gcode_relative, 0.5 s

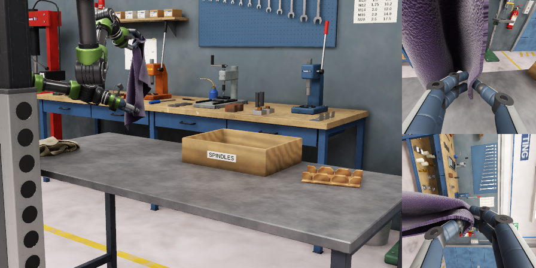R 570 -6 482, 99 10 -8, 8 1 100, 0, tips 0 -6 145, 12 9 147, -12 5 147. L 529 -22 166, 90 -17 -40, -19 -98 -2, 0, tips 0 9 147, 12 -9 148, -12 -8 148. Base. Camera -1131 -1634 458, 79 59 -17, 60 -80 0

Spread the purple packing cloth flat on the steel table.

T1 G91 G1 X18.4 Y-20.1 Z-18.1 A-1.5 B4.1 C4.0 S0.0
T2 G91 G1 X-9.7 Y-1.9 Z17.2 A8.3 B-0.5 C-6.0 S0.0
